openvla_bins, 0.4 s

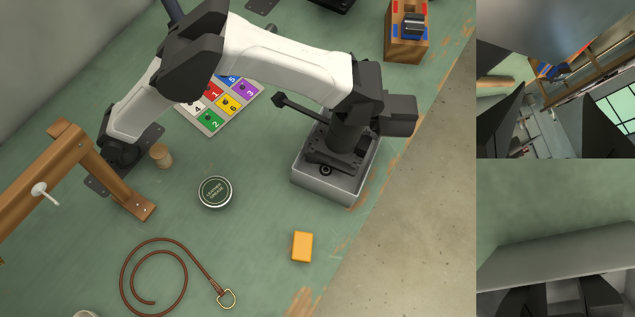R 151 -13 756, 6 42 91, 46 -82 35, 34. L 288 -408 801, 62 71 33, 76 -45 -46, 75. Camera 701, -6 -44 -90

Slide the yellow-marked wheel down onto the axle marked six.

128 128 128 128 128 128 76 128 128 128 128 128 128 255
